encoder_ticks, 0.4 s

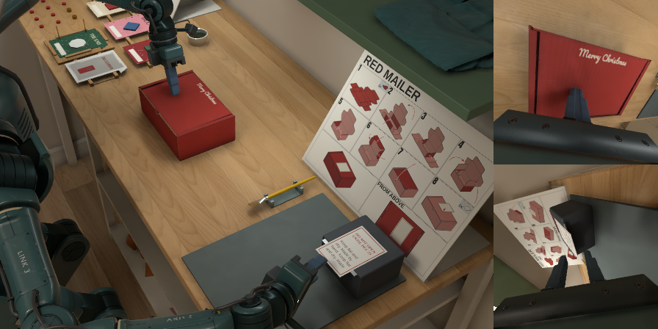R joints 146 106 -141 77 -45 48 -149, 471 -597 96, 87 33 -36, -39 1 -92, 32. L joints 106 24 -105 82 -63 70 -130, 512 41 92, -2 -30 -95, -4 -95 31, 0. Torso joints 267. Base. Camera 16 -1075 965, 39 61 -68, 84 -54 0
3713,3257,445,2923,1541,2596,348,32,3253,2325,851,2984,1335,2847,571,0,267,0,0,2048

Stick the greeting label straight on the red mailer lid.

3674,3184,390,2897,1677,2540,276,24,3250,2323,850,2982,1336,2847,570,0,266,0,0,2048
